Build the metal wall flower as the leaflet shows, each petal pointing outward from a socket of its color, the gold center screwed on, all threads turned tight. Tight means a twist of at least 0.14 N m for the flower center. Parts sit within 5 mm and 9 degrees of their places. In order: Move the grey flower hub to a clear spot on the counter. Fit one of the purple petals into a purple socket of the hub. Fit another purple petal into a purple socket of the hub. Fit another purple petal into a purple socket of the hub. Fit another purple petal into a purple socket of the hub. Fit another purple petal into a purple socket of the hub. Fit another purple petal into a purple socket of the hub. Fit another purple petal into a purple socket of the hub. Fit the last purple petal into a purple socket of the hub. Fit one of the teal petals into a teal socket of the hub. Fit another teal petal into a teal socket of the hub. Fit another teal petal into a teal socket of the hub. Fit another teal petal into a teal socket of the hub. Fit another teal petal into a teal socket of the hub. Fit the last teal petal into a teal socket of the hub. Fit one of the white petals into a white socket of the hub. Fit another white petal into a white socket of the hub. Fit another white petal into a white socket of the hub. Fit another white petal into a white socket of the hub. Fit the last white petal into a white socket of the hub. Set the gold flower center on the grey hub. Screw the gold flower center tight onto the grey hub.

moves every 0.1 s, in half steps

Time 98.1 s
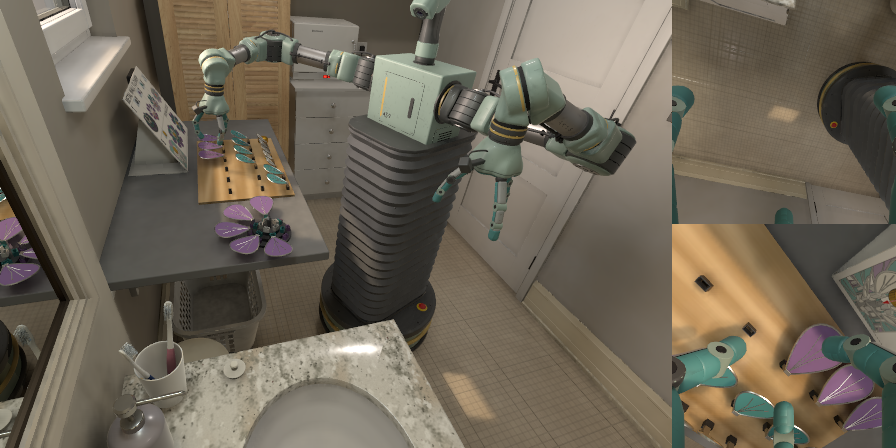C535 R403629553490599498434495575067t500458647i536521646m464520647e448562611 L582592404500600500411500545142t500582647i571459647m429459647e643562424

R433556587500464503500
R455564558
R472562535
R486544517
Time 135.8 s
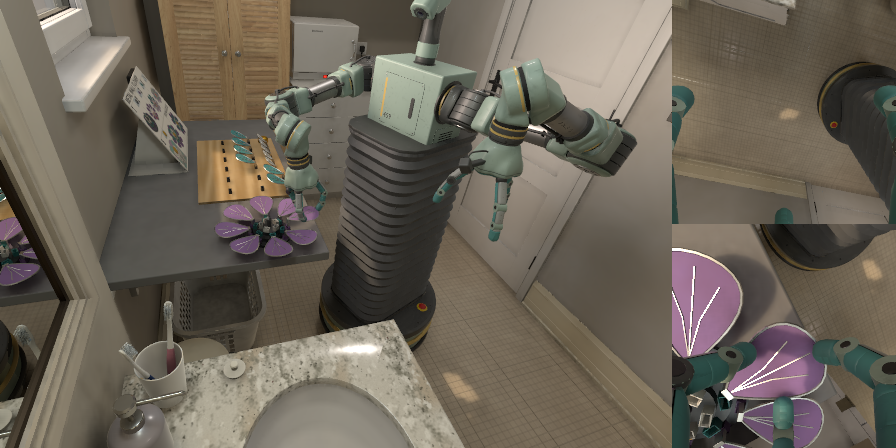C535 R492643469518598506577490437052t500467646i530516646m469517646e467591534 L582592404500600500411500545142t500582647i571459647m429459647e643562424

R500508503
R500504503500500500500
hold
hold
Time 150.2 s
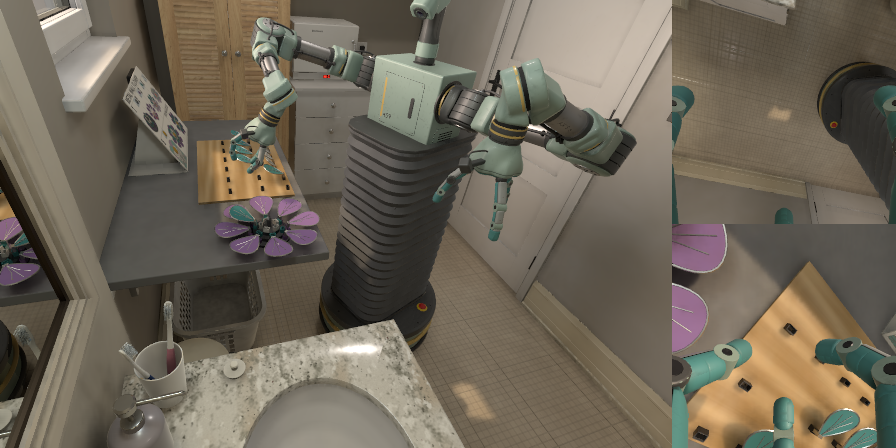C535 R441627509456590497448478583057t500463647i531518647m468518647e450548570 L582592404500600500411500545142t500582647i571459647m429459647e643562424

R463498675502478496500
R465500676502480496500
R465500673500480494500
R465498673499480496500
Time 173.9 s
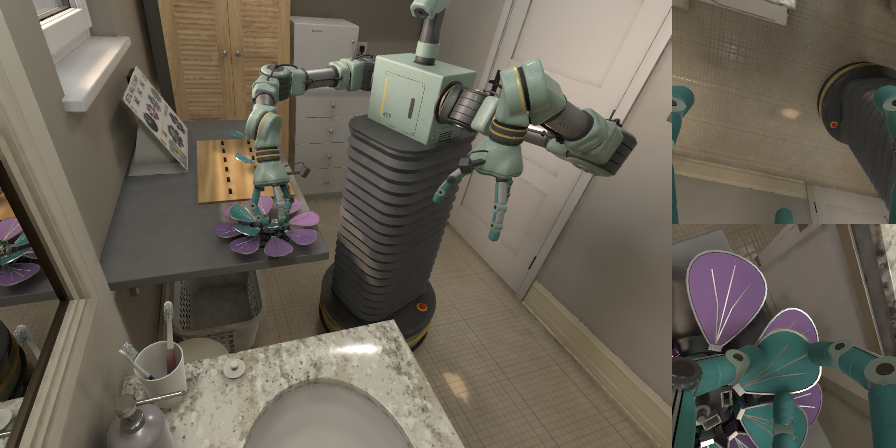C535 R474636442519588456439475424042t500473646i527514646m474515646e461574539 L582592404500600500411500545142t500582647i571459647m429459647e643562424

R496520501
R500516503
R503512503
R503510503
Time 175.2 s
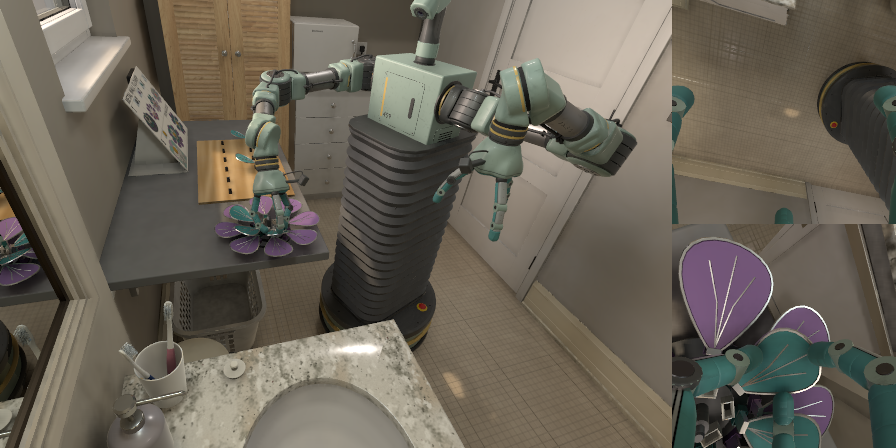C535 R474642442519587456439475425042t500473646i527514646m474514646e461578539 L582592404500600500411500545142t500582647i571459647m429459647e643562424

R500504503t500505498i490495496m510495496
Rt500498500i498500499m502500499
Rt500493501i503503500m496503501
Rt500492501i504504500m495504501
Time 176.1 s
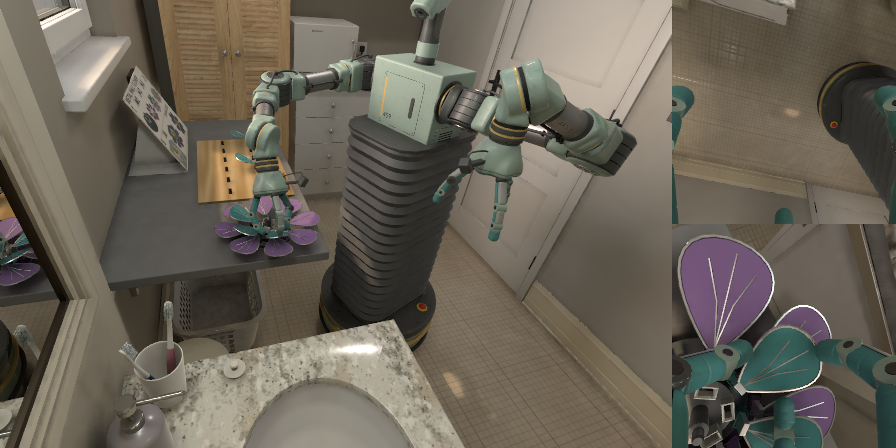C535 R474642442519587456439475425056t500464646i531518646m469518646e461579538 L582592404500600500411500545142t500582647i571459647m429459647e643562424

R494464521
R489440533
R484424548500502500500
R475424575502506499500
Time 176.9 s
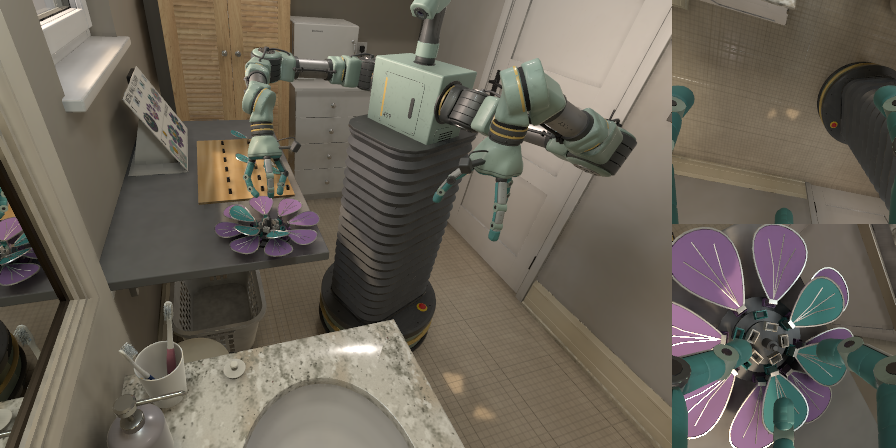C535 R465627467515589457429479433058t500463646i532519646m468518646e450567559 L582592404500600500411500545142t500582647i571459647m429459647e643562424

R445494669517550496500
R444496670519554497500
R445496669517556498500
R445498672516558500500
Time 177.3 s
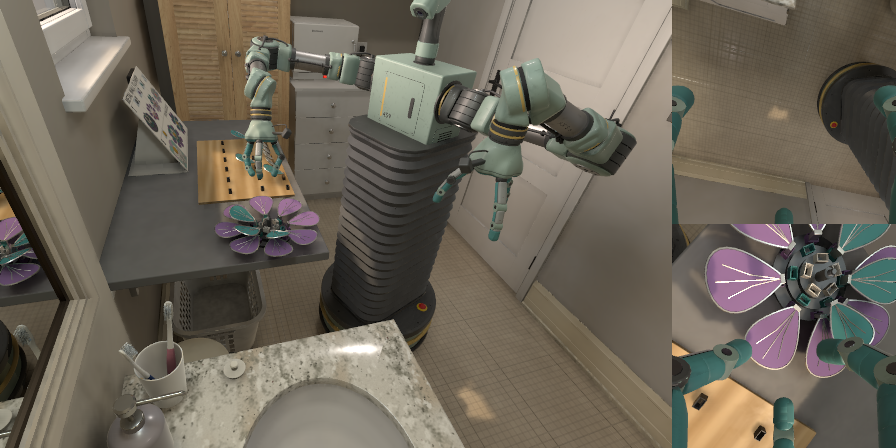C535 R456627493504593463412485454058t500463646i532519646m468518646e446563582 L582592404500600500411500545142t500582647i571459647m429459647e643562424

R446498671513558500500e502480643
R445500672511558501500
R445498669508558501500
R445498669507558502500
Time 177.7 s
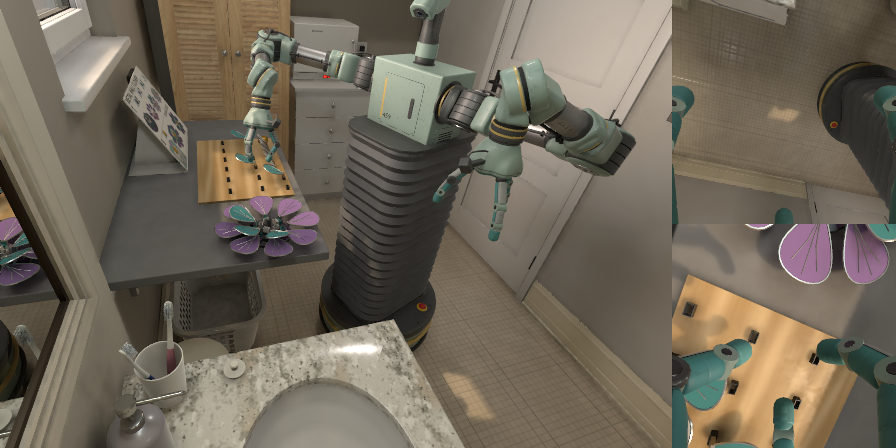C535 R447627519493595468402487483058t500463646i532519646m468518646e447560605 L582592404500600500411500545142t500582647i571459647m429459647e643562424

R445498669507558502500
R445498669505558503500
R445498669504560505500
R445498669502560506500
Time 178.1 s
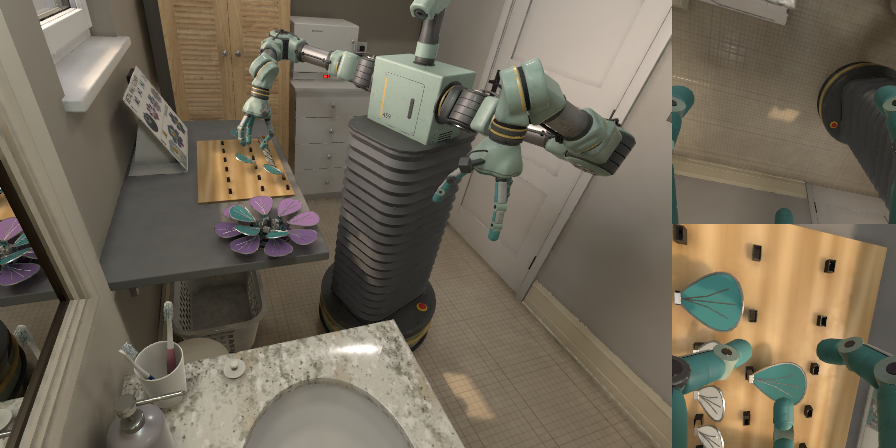C535 R438627546482595474402485514058t500463646i532519646m468518646e453563628 L582592404500600500411500545142t500582647i571459647m429459647e643562424

R445500669501560507500
R445500669499558508500
R445500669497558508500
R445498669495556510500
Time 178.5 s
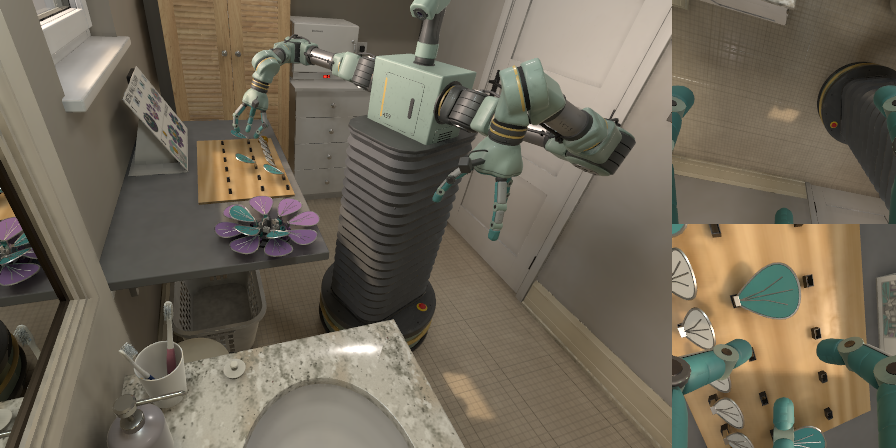C535 R429627572472594480412482543058t500463646i532519646m468518646e465569648 L582592404500600500411500545142t500582647i571459647m429459647e642562424

R445500669494554511500
R447506665495548510500
R450516657495538507500
R455530634497526505500e570538550
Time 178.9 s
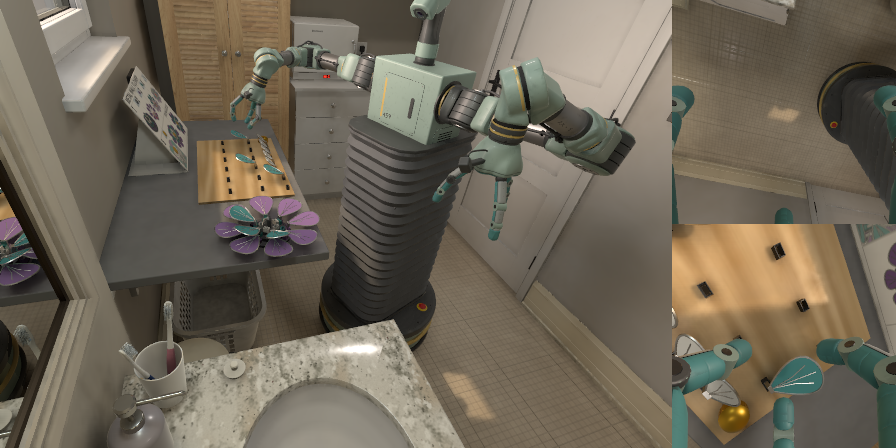C535 R420629597463592485426480564058t500463646i532519646m468518646e480576663 L582592404500600500411500545142t500582647i571459647m429459647e642562424

R462546609
R466554571500508503500
R473556542
R482540519
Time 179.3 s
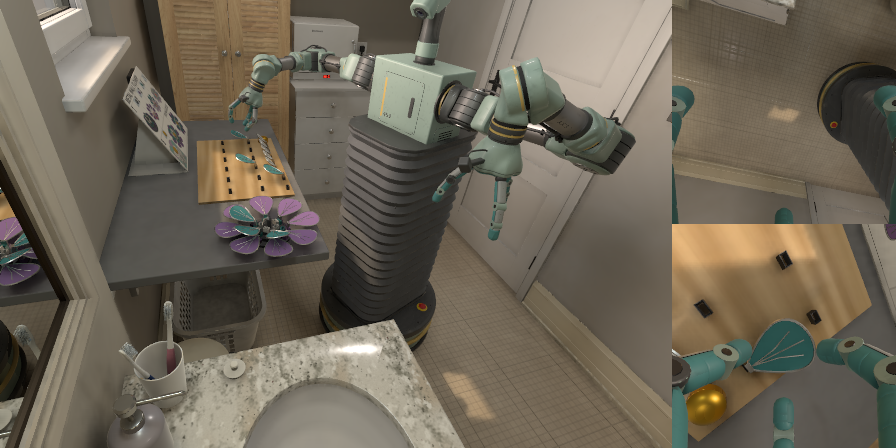C535 R415637609462591487429480568058t500463646i532519646m468518646e486580667 L581592404500600500411500545142t500582647i571459647m429459647e642562424

hold
hold
hold
hold
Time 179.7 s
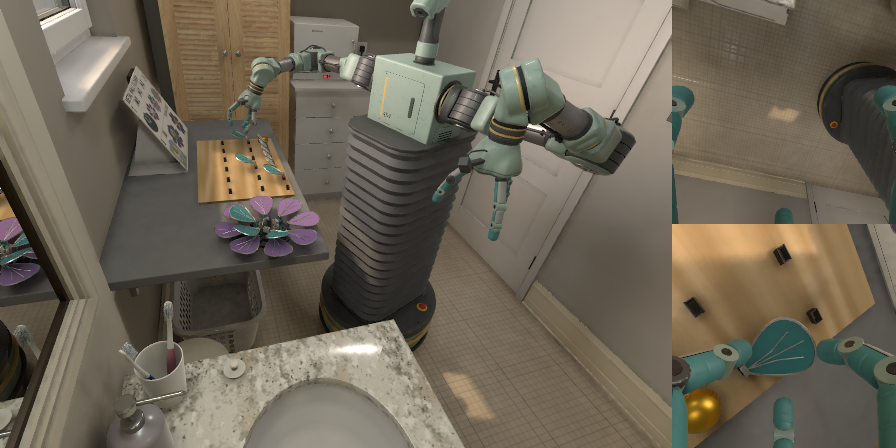C535 R414639609461591487430480568058t500463646i532519646m468518646e486580667 L582592404500600500411500545142t500582647i571459647m429459647e642562424

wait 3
R502498499
R503498497
hold
hold
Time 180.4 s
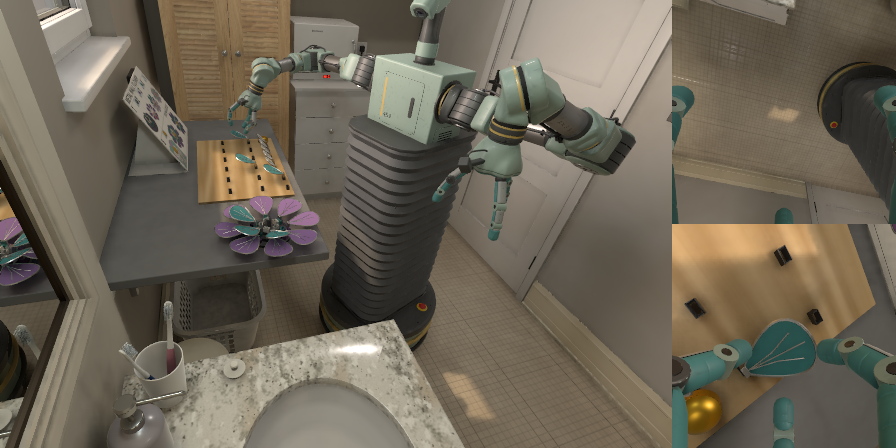C535 R414639609461591487430480568058t500463646i532519646m468518646e486580667 L581592404500600500411500545142t500582647i571459647m429459647e642562424

hold
R496510498
R490520498500498500500
R489528496
R489526496
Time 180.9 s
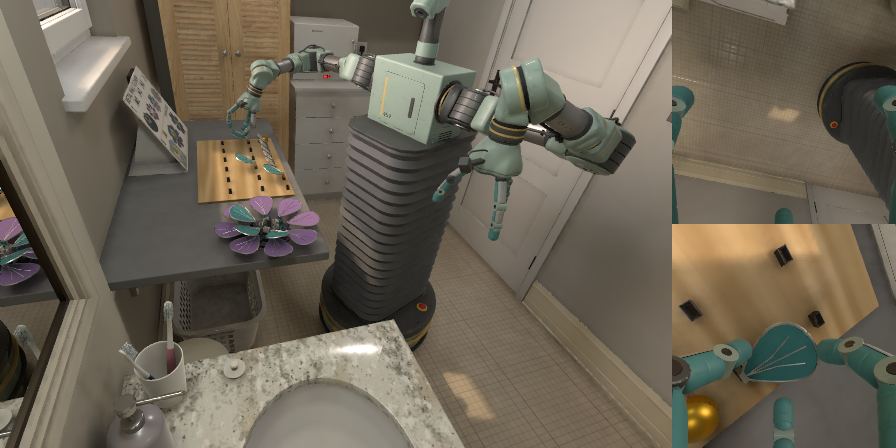C535 R413642608461591487429480568058t500463646i532519646m468518646e485579666 L582592404500600500411500545142t500582647i571459647m429459647e642562424

R492520497
R494514500
R497508500
hold
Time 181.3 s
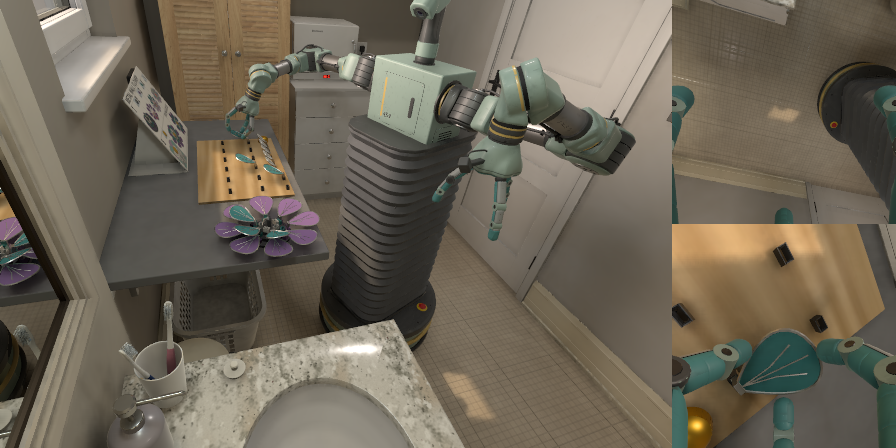C535 R411645608461591487429480567058t500463646i532519646m468518646e483579665 L581592404500600500411500545142t500582647i571459647m429459647e642562424

hold
Rt500504500i497498500m504498500
Rt500505500i496498500
Ri496498500m504498500
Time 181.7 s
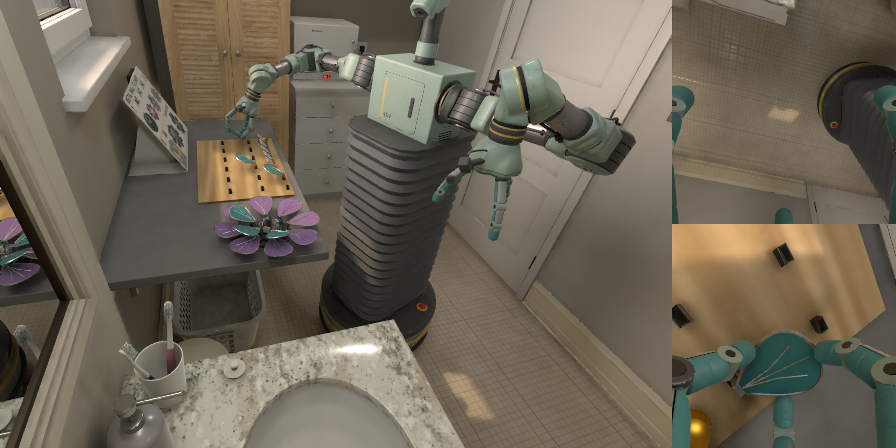C535 R411645608461591487429480567052t500467647i530517646m470517647e483579665 L581592404500600500411500545142t500582647i571459647m429459647e642562424

Rt500505500i501500500m501500500
Rt500503499i496498499m504498499
Rt500505499i493496498m508496498
Ri492496498
Rt500505499i493496499m507496498
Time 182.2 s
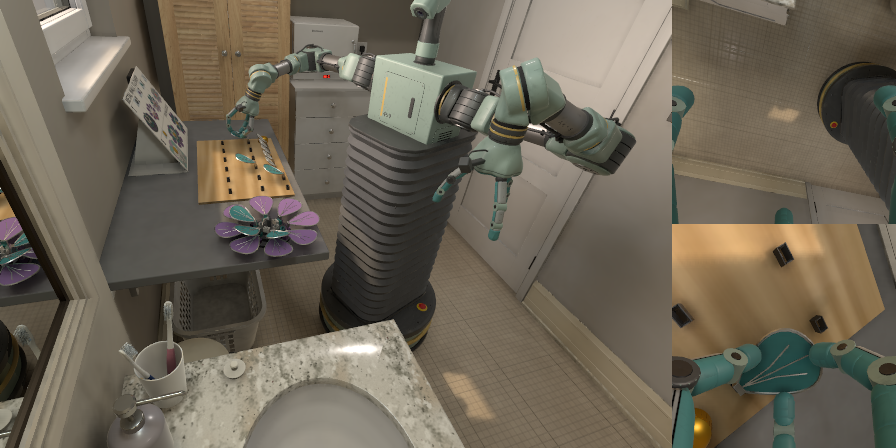C535 R411645608461591487429480567044t500472646i527515646m474515646e483579665 L582592404500600500411500545142t500582647i571459647m429459647e642562424

Rt500505499i493496498m507496498
Rt500504499i491496498m508495498
Rt500505498i490495497m510495497
Rt500506498m511494497
Ri488494496m512493496
R503500500498500501500t500508497i487493495m513493495
R504498502498500507500i486492495m514492495
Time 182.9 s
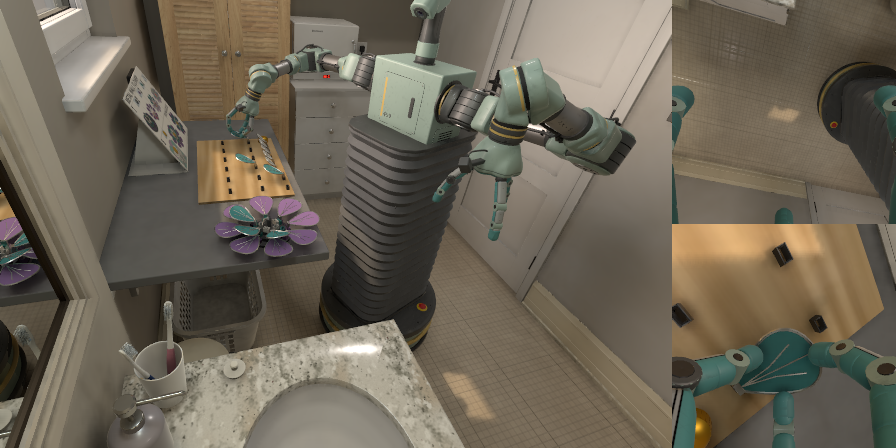C535 R411645608461591487429479568043t500473646i527515646m474515646e483579665 L582592404500600500411500545142t500582647i571459647m429459647e642562424

R507494502495500512500t500509497
R507488502495500512500
R507482502m514492494
R503474500
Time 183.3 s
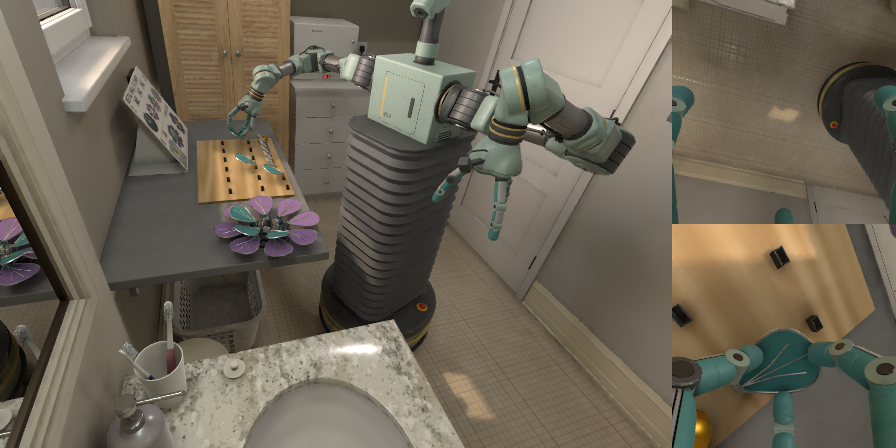C535 R412643608456589485430477568042t500473646i527514646m474514646e486580667 L581592404500600500411500545142t500582647i571459647m429459647e642562424

R503466500e504506502
R501450502e504506502
R502432499
R505408493499504498500
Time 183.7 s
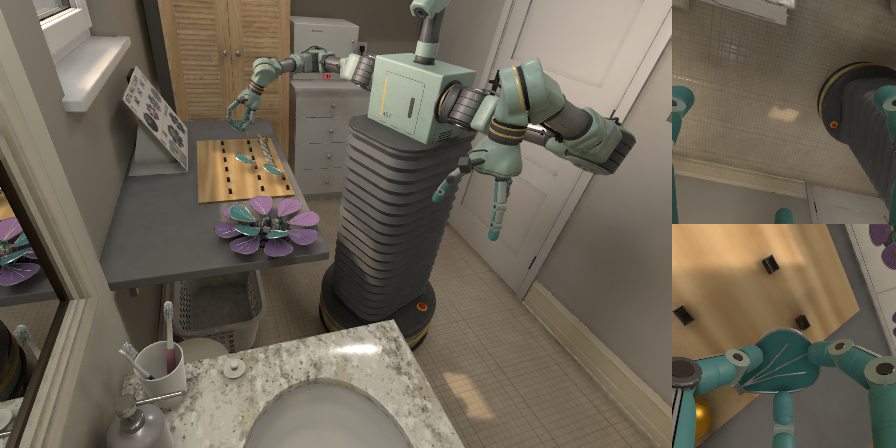C535 R412636608456588485431477568042t500472646i527514646m474514646e487581667 L581592404500600500411500545142t500582647i571459647m429459647e642562424

R510394478496510495500
R516404436490524488500
R522426391482542479500
R522456351474566470500
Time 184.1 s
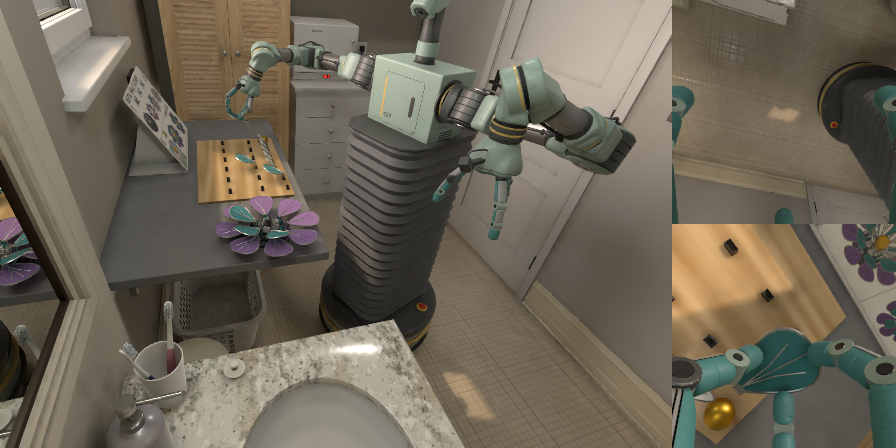C535 R414622598460590485439486578042t500472646i527514646m474514646e482577664 L582592404500600500411500545142t500582647i571459647m429459647e642562424

R519476333469586461500
R517490324468600457500
R513494322469608452500e386432350
R514496321474612454500
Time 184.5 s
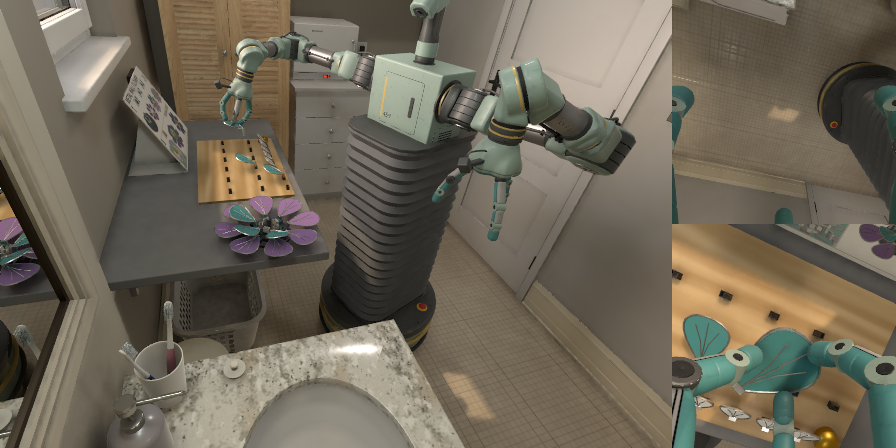C535 R416621571474596487486510599042t500472646i527514646m474514646e463567646 L581592404500600500411500545142t500582647i571459647m429459647e642562424

R519494323478614453500
R526496325482616455500
R534496328488616455500
R545498332493618456500
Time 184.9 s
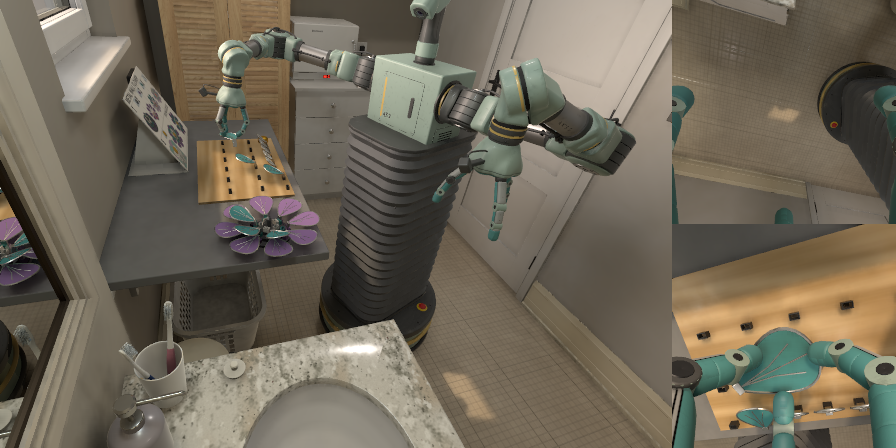C535 R420621543491599489549514586042t500472646i527514646m474514646e450561620 L581592404500600500411500545142t500582647i571459647m429459647e643562424

R554498337497618457500
R570498342503618458500
R582496347506616458500
R596496351512616458500
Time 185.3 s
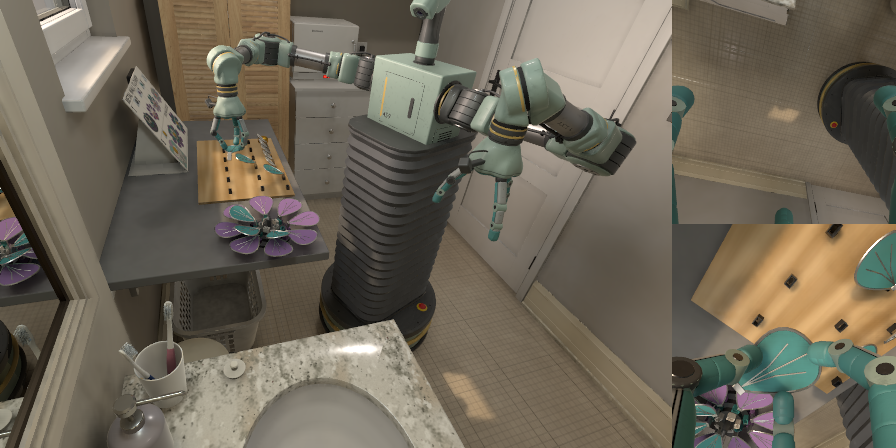C535 R431621518508599491591496540042t500472646i527514646m474514646e445562595 L582592404500600500411500545142t500582647i571459647m429459647e643562424

R607498357517616459500
R618498361523616459500
R626498365528616460500
R634498368534614460500
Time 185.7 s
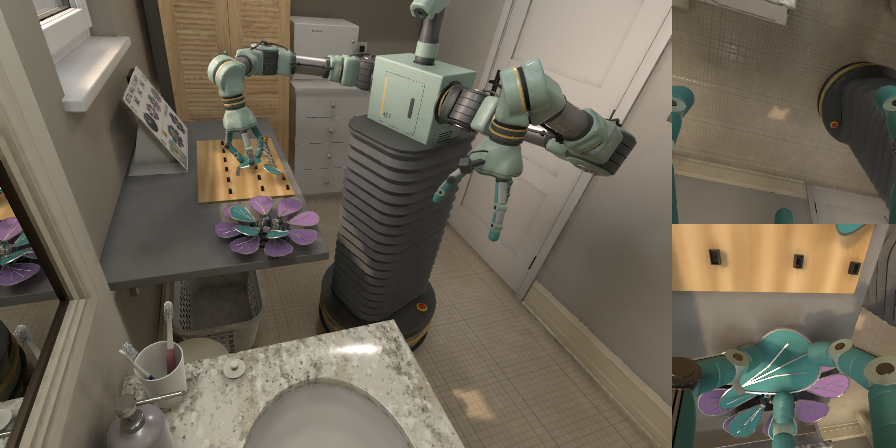C535 R449620496525597493594474479042t500472646i527514646m474514646e447565573 L582592404500600500411500545142t500582647i571459647m429459647e643562424

R639498370537612460500
R641498370541608462500
R640500368542604463500
R632504368539588469500
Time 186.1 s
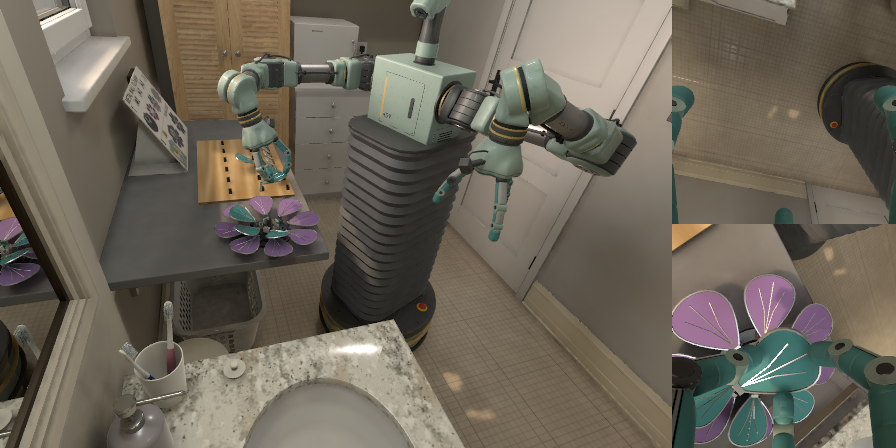C535 R471621475541591494560469426042t500472646i527514646m474514646e453571551 L582592403500600500411500545142t500582647i571459647m429459647e643562424

R616512374534568476500
R585536397522544483500
R558558426513526491500
R530570458
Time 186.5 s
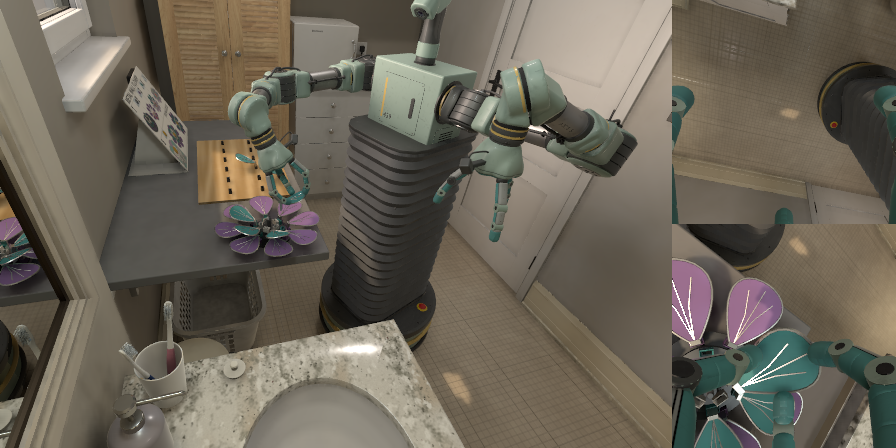C535 R484626459548588495537475410042t500472646i527514646m474514646e465575533 L582592403500600500411500545142t500582647i571459647m429459647e643562424

R514568483
R503546497
hold
R501508504
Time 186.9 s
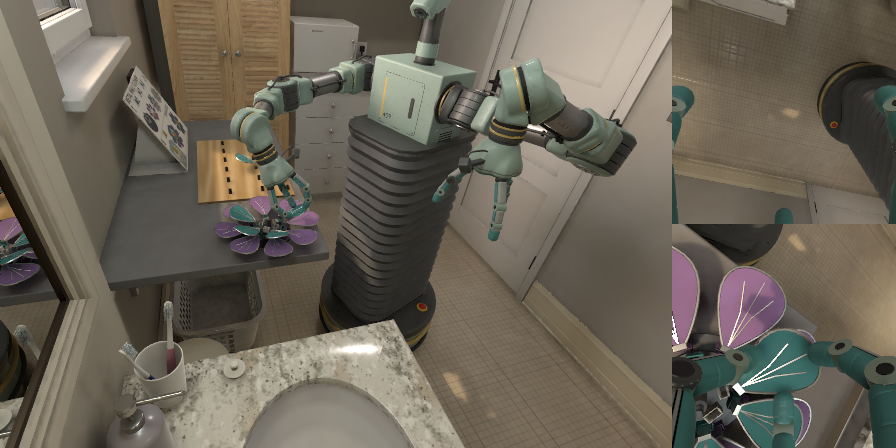C535 R485634457548588495535475410042t500472646i527514646m474514646e468581530 L582592404500600500411500545142t500582647i571459647m429459647e643562424

hold
hold
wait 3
R500496506
R501496507
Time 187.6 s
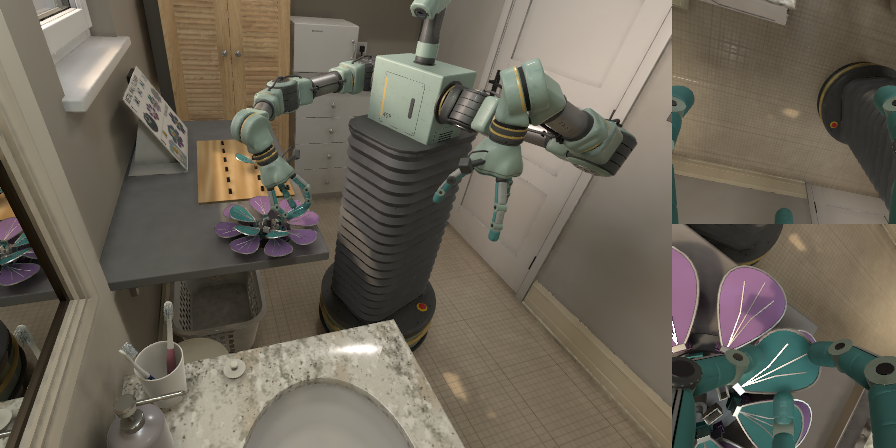C535 R485634457548588495535475410042t500472646i527514646m474514646e468581530 L582592404500600500411500545142t500582647i571459647m429459647e643562424

hold
hold
hold
hold
R500508503
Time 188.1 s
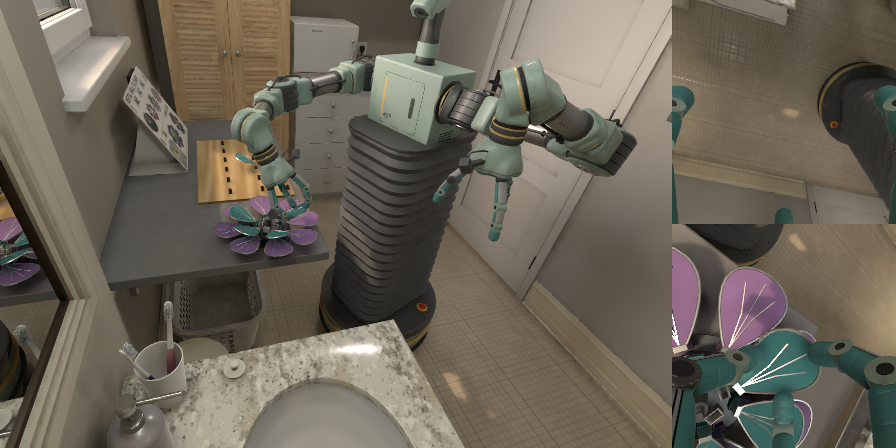C535 R485634457548588495535475410042t500472646i527514646m474514646e467581531 L582592404500600500411500545142t500582647i571459647m429459647e643562424

R498516501500502500500
R498522501
R500520503
R500516503
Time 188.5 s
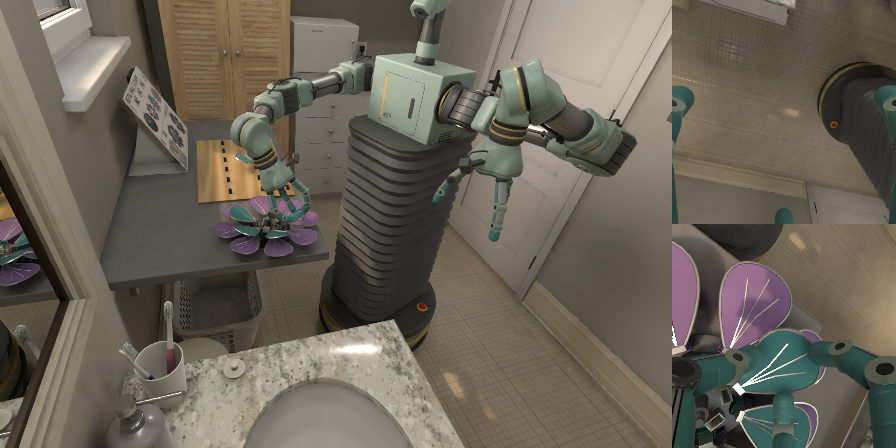C535 R484638457548588494535475409042t500472646i527514646m474514646e468583530 L582592404500600500411500545142t500582647i571459647m429459647e643562424

R501514504
R501512504
R501510504
hold
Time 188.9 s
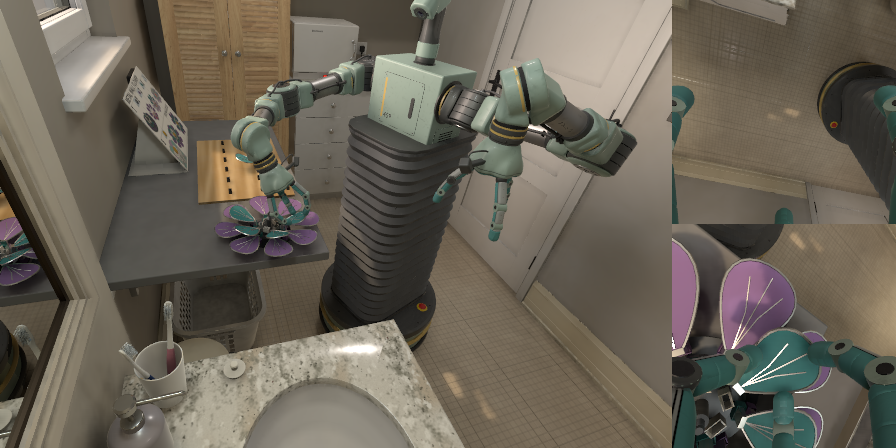C535 R484640457548588495535476409042t500472646i527514646m474514646e468584530 L582592404500600500411500545142t500582647i571459647m429459647e643562424

hold
R500500503500500500500
hold
hold
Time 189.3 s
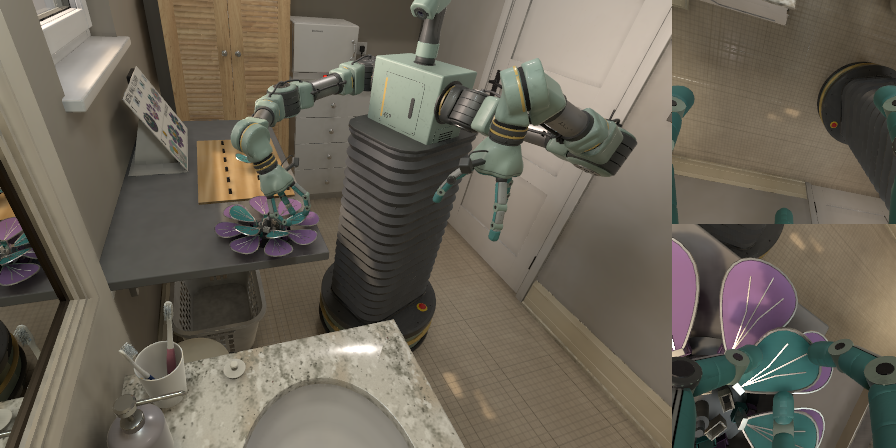C535 R484640457548588495534476409042t500472646i527514646m474514646e469584530 L582592404500600500411500545142t500582647i571459647m429459647e643562424

hold
R501502504
R501506504
R501510504
R503508503
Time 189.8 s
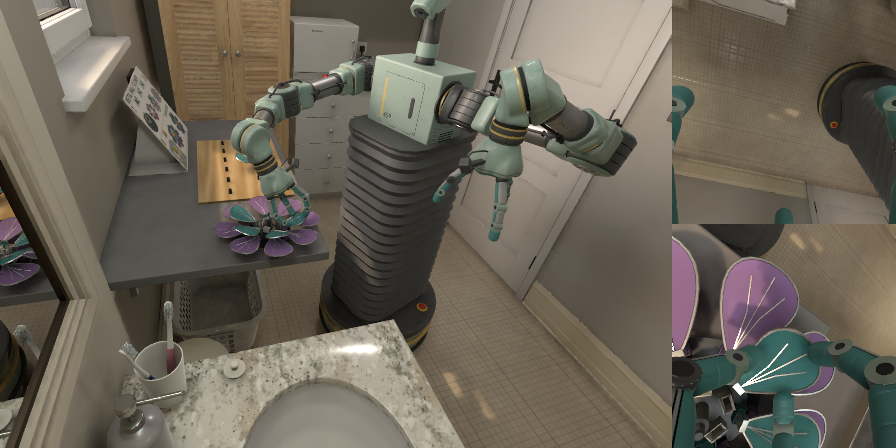C535 R484641457548588495535476409042t500472646i527514646m474514646e469585530 L582592404500600500411500545142t500582647i571459647m429459647e643562424

Rt500505498i490496496m509495496
Rt500498500i498500499m501500499
R501500504t500493500i503503500m495503500
Rt500492501i504504501m495504501
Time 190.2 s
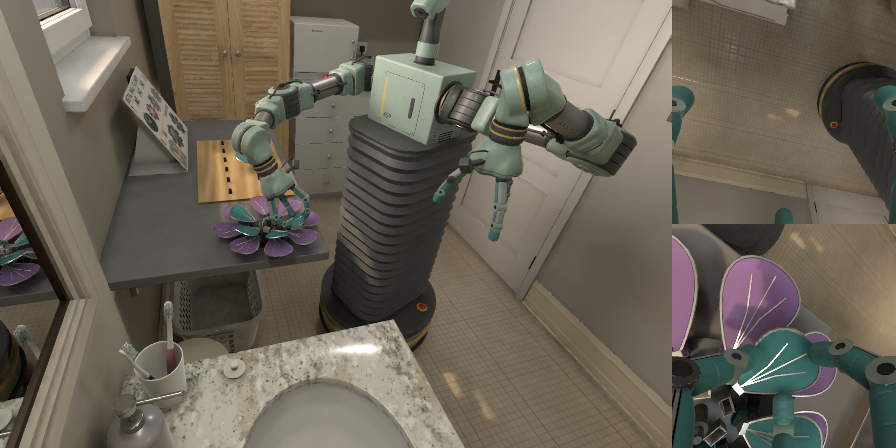C535 R485642457548588495535476409044t500470646i527515646m474514646e469585530 L582592404500600500411500545142t500582647i571459647m429459647e643562424

Rt500493501i504504501m494504501
Rt500497500i502502500m497502500
Rm499501500
R501494504
R494482505t500501500
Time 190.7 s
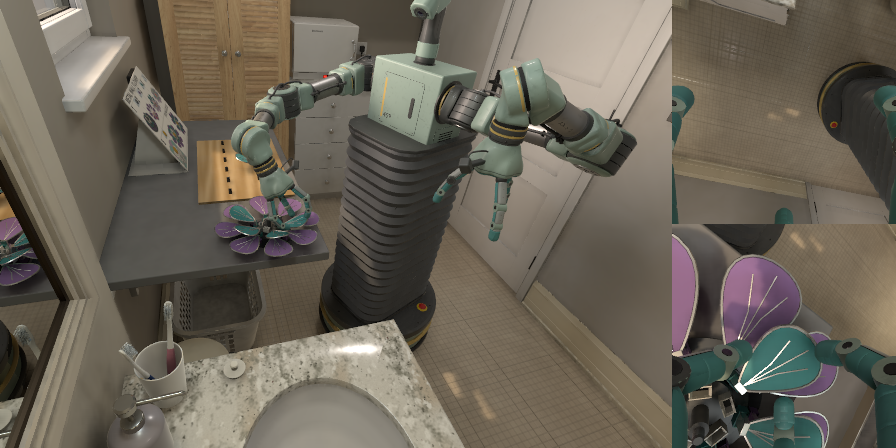C535 R484642457548588495535476409056t500464646i531518646m469518646e469586530 L582592404500600500411500545142t500582647i571459647m429459647e643562424

R485464507
R476442515
R474426528498496501500
R472424559490480506500
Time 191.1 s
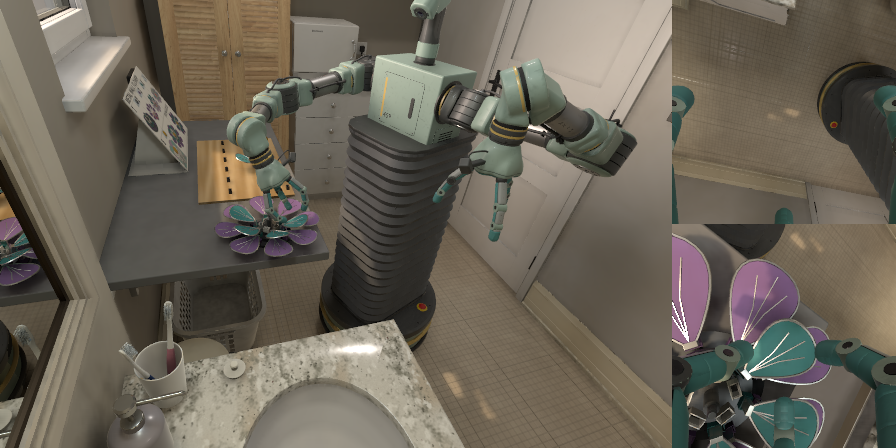C535 R481636458548588495535476409055t500465646i531518646m469518646e467581531 L582592403500600500411500545142t500582647i571459647m429459647e643562424

R471430589479460513500t500498500i501500500m499500500
R466450617469432519500
R463468632461412526500
R463482641461396528500
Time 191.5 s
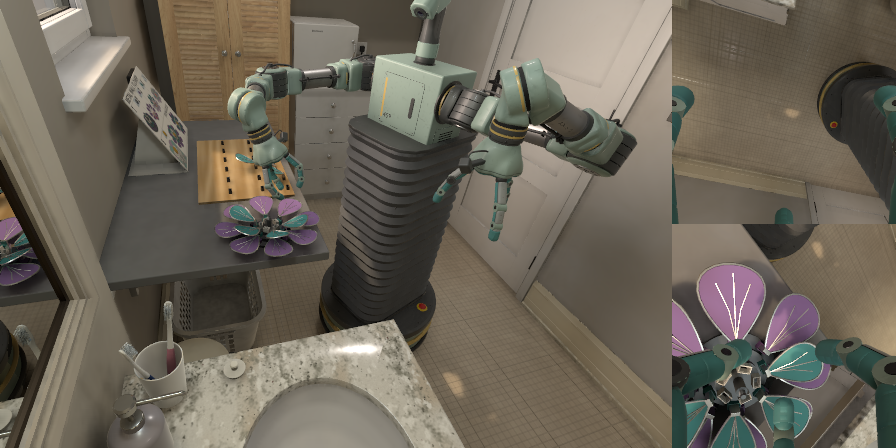C535 R476627473541591495561469427057t500463646i531518646m468518646e456575547 L582592404500600500411500545142t500582647i571459647m429459647e643562424

R464488642461388531500
R464490642467386532500
R463490643468384530500
R463490643474382531500
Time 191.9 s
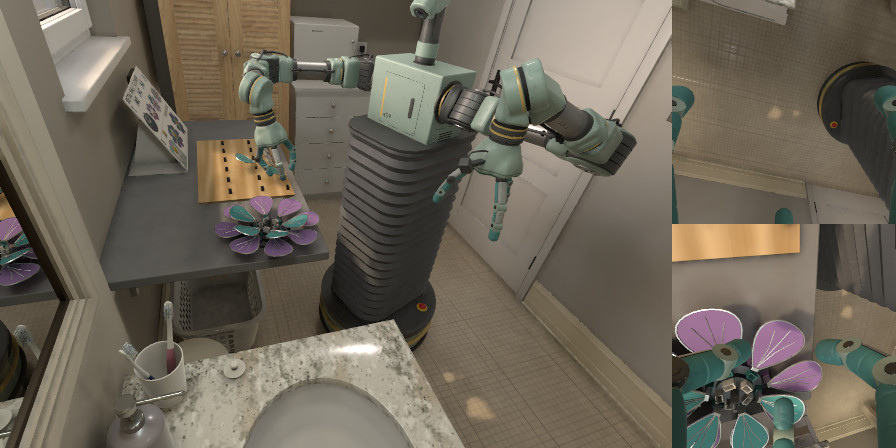C535 R470626495527596496595473482058t500463646i531518646m468518646e448570567 L582592404500600500411500545142t500582647i571459647m429459647e643562424

R463490643478380530500
R463492643484380530500
R463492643488380529500
R464492639491386526500
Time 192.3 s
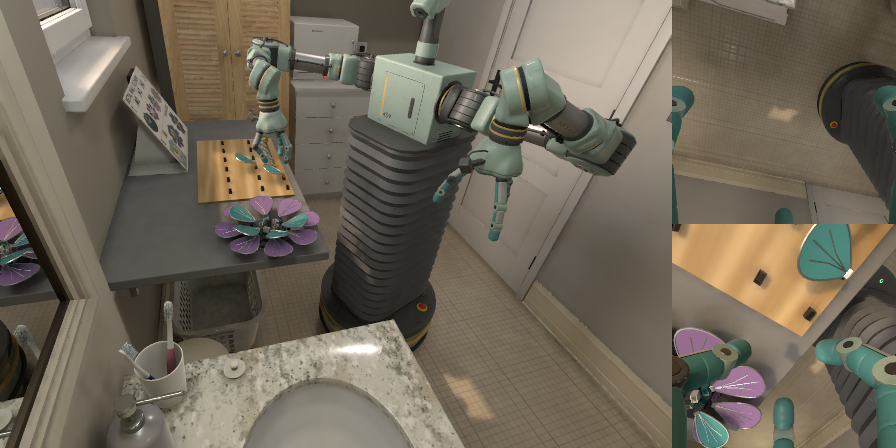C535 R464625517512599498589490545058t500463646i531518646m468518646e445563587 L582592404500600500411500545142t500582647i571459647m429459647e643562424

R465492634494396524500
R468492622497420518500
R472494606500446513500
R481494572501470507500
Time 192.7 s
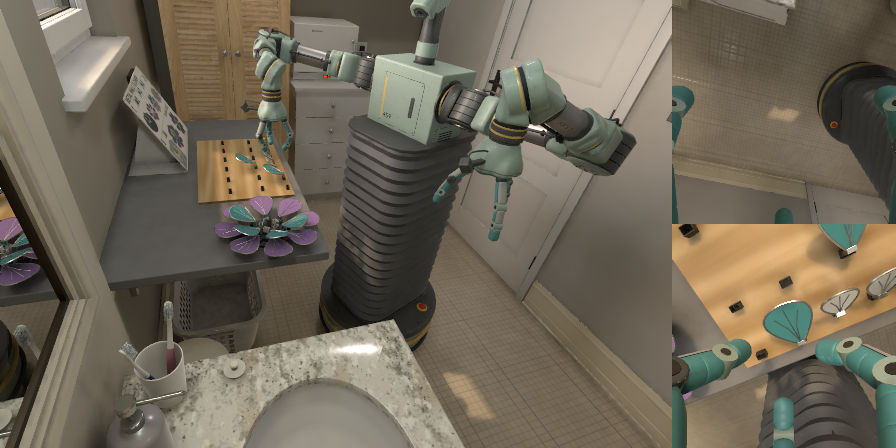C535 R458624536501600498558501581058t500463646i531518646m468518646e447559606 L582592404500600500411500545142t500582647i571459647m429459647e643562424

R490496540
hold
R500498506
hold
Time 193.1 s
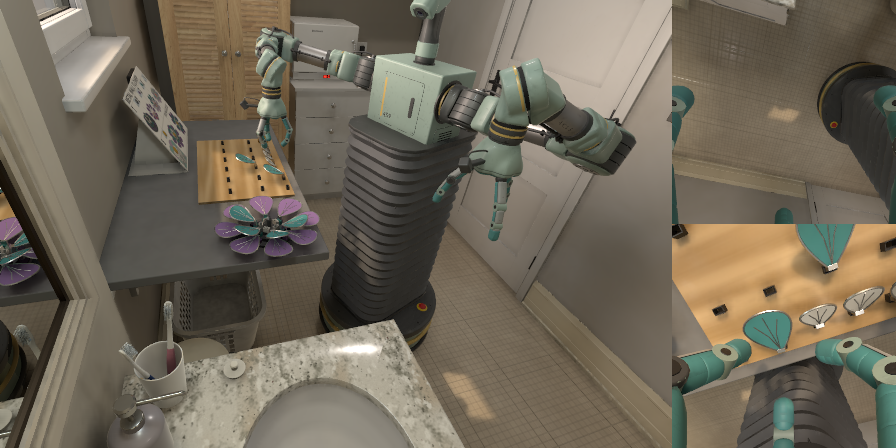C535 R457624541500600499553501585058t500463646i531518646m468518646e448559611 L582592404500600500411500545142t500582647i571459647m429459647e643562424

hold
hold
B502505499
B506513496
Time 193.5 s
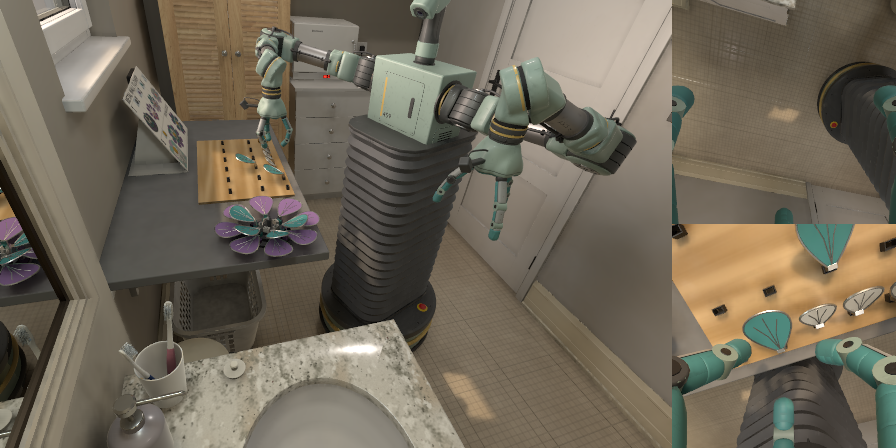C535 R457624541500600498553501585058t500463646i531518646m468518646e448559611 L581591403500600500411500545142t500582647i571459647m429459647e643562423

B512523493
B517532490
B521540488
B524547486
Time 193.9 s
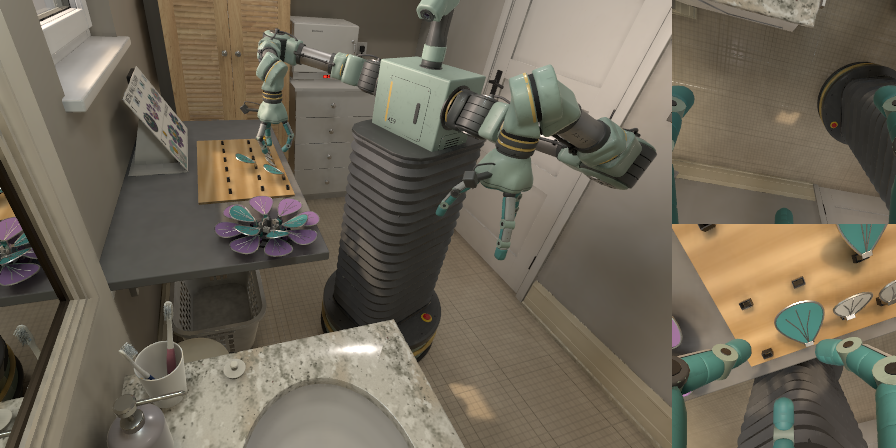C535 R459624528500600499556501583058t500463646i531518646m468518646e452559600 L580592387500600500412500548142t500582647i571459647m429459647e642562408

B527553484
B530558483
B532561482
B533563481
